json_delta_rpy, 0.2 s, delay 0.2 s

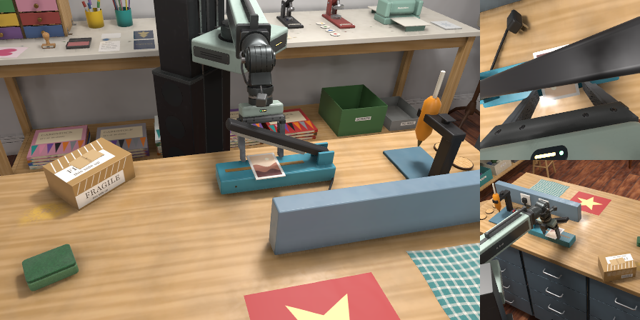R 419 -461 945, 17 -16 -97, -70 -71 -1, 96. Camera 837 -1251 1550, -43 70 -58, 84 54 2

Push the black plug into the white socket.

{}
